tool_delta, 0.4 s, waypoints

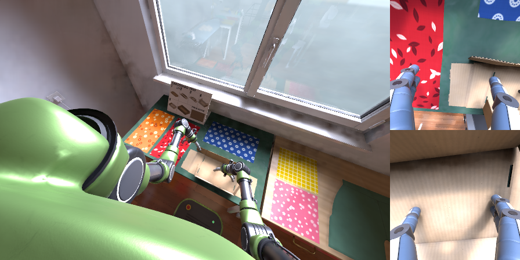R 217 994 273, 1 100 0, 89 0 -45, 126, tips 0 -75 145, 12 74 147, -12 74 147. L -28 921 482, 0 100 0, 89 0 -45, 126, tips 0 75 146, 12 -74 147, -12 -74 147. Base. Camera 1010, 0 83 56, 100 0 0

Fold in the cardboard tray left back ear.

R499501505501500500491t500502502i500497501m500494502 L559502522500500500499t500500500i500501500m500501500 B500500500
